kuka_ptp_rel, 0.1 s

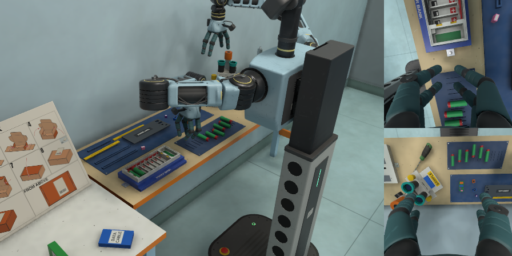R joints 126 35 -104 94 -61 96 147, 456 -131 317, 0 0 -100, 0 100 0, 112, tips 19 -66 131, 19 66 131, -19 66 131, -19 -66 131. L joints 98 59 -112 139 -101 86 71, 317 208 79, 0 16 -99, 99 -16 -2, 22, tips 19 19 131, 19 -19 131, -19 -19 131, -19 19 131. Torso joints 632. Base. Camera -564 1216 901, 56 -66 -51, -75 -66 3

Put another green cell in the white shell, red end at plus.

R: PTP_REL {A1 -0.04, A2 0.03, A3 -0.03, A4 0.10, A5 -0.04, A6 -0.08, A7 0.05}
L: PTP_REL {A1 -0.86, A2 -4.63, A3 1.15, A4 -1.34, A5 0.57, A6 -0.93, A7 -6.13}
L: GRIP(21.9)
